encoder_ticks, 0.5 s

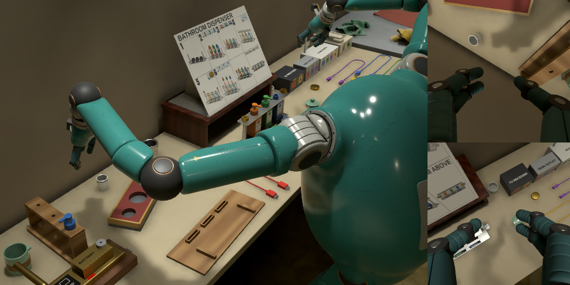R joints 138 92 -115 110 -98 63 -30, 559 -373 303, 55 -14 -82, -23 -97 0, 50, tips 0 -34 146, 12 33 147, -12 33 147. L joints 36 86 -1 81 -97 85 133, 510 578 220, 37 0 -93, -62 74 -25, 44, tips 0 31 145, 12 -30 147, -12 -30 147. Torso joints 450. Base. Camera -563 976 969, 66 -53 -54, -62 -78 0
3614,3095,736,3299,938,2762,1712,50,0,-34,146,12,33,147,-12,33,147,2459,3030,2039,2966,945,3013,3558,44,0,31,145,12,-30,147,-12,-30,147,450,0,0,2048

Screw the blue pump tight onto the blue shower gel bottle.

3614,3095,736,3298,939,2762,1712,50,0,-34,146,12,33,147,-12,33,147,2488,3063,1946,2751,959,3163,3494,44,0,31,146,12,-31,147,-12,-29,147,450,0,0,2048
